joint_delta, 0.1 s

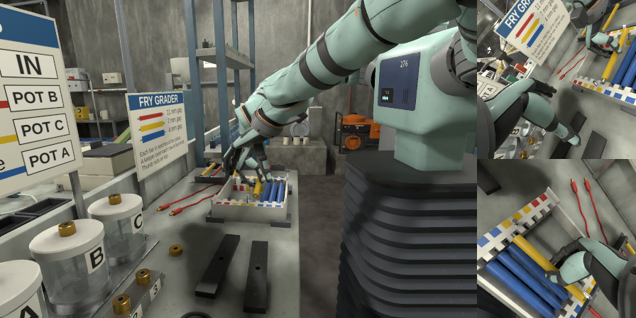R joints 86 28 -93 80 112 -81 101, 451 -17 951, -57 8 -82, 81 -13 -57, 12, tips 13 26 104, 18 51 106, 3 51 105. L joints 90 73 -100 118 -131 43 -138, 472 185 1045, 0 0 -100, -88 48 0, 81, tips 13 10 103, 18 -89 104, 3 -90 105. Torso joints 345. Base. Camera 460 731 1229, 6 -96 -26, -100 -5 -4

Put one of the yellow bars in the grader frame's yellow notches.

R496500500499494506502488t501506498i500496498m500499500 L500500500499501499499500 B500500500
